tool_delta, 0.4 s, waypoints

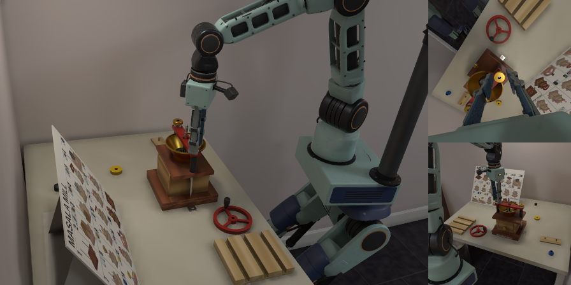R 16 573 992, 0 100 0, -21 0 -98, 38. Camera 783, 6 50 87, 99 -11 0

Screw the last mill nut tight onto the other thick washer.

R500500500500500502479
